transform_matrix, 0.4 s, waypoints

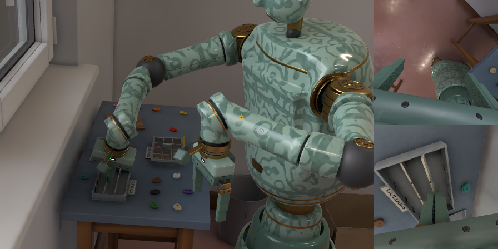R 562 -131 36, 4 -40 -92, 89 -40 21, 2. L 455 280 190, -1 0 -100, 0 -100 0, 110. Base. Camera 963 1216 868, -39 -82 -42, -92 39 7
right matrix: 0.448 0.893 0.037 0.562 0.827 -0.399 -0.397 -0.131 -0.340 0.209 -0.917 0.036; gripper: 0.002
left matrix: 1.000 -0.002 -0.006 0.455 -0.002 -1.000 -0.004 0.280 -0.006 0.004 -1.000 0.190; gripper: 0.110
base: 0.000 0.000 0.000

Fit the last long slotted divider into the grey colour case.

right matrix: 0.432 0.902 0.016 0.559 0.837 -0.394 -0.380 -0.130 -0.336 0.177 -0.925 0.034; gripper: 0.000
